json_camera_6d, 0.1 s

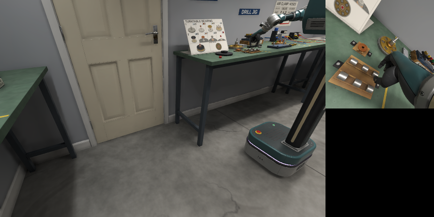R 815 -567 1359, 2 87 50, -44 -44 78, 17, tips 15 24 124, 15 69 125, 6 43 74, -10 40 66, -22 39 60. Base. Camera 1100, -2 -87 -50
{"arm": {"position": [0.815, -0.567, 1.359], "rotation": [-0.898, 0.234, -0.373, -0.440, -0.441, 0.782], "gripper": 0.017, "thumb": [0.015, 0.024, 0.124], "index": [0.015, 0.069, 0.125], "middle": [0.006, 0.043, 0.074], "ring": [-0.010, 0.040, 0.066], "little": [-0.022, 0.039, 0.060]}, "base": [0.000, 0.000, 0.000]}

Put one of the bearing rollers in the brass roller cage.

{"arm": {"position": [0.817, -0.563, 1.362], "rotation": [-0.898, 0.238, -0.370, -0.439, -0.435, 0.786], "gripper": 0.017, "thumb": [0.014, 0.024, 0.125], "index": [0.015, 0.069, 0.125], "middle": [0.006, 0.043, 0.074], "ring": [-0.010, 0.040, 0.067], "little": [-0.021, 0.039, 0.060]}, "base": [0.000, 0.000, 0.000]}
